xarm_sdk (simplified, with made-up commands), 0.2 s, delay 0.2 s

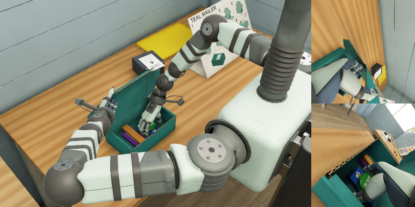R 475 -41 16, -2 -3 -100, -1 100 -3, 66, tips 13 0 105, 18 79 106, 3 79 105, -11 79 102. L 541 93 248, 43 -89 15, -34 -1 94, 56, tips 14 -3 104, 17 -70 105, 3 -73 105, -10 -73 102. Base. Camera -121 587 1010, 48 -52 -70, -74 -68 0
right.set_servo_cartesian([474.9, -41.3, 16.3, -178.3, -1.2, -179.2])
right.set_gripper_position(698)
right.move_thumb(13.1, -0.1, 104.5)
right.move_index(17.7, 78.7, 105.7)
right.move_middle(3.0, 78.8, 105.0)
right.move_ring(-11.0, 79.2, 102.1)
left.set_servo_cartesian([540.8, 92.9, 248.1, 81.0, -17.5, 28.8])
left.set_gripper_position(592)
left.move_thumb(14.4, -2.8, 104.0)
left.move_index(16.6, -69.9, 105.0)
left.move_middle(3.2, -73.2, 105.0)
left.move_ring(-10.4, -73.4, 102.1)
base.move(0.0, 0.0, 0.0)

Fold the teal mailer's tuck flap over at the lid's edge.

right.set_servo_cartesian([475.3, -41.4, 15.4, -178.1, -1.3, -179.2])
right.set_gripper_position(696)
right.move_thumb(13.1, 0.2, 104.6)
right.move_index(17.7, 79.0, 105.6)
right.move_middle(3.3, 78.8, 105.2)
right.move_ring(-11.0, 79.4, 102.0)
left.set_servo_cartesian([543.4, 94.5, 203.9, 79.1, -28.4, 23.3])
left.set_gripper_position(563)
left.move_thumb(11.6, -9.1, 104.9)
left.move_index(18.5, -71.4, 105.3)
left.move_middle(3.2, -72.3, 105.0)
left.move_ring(-10.4, -71.5, 102.1)
base.move(0.0, -0.2, 0.0)
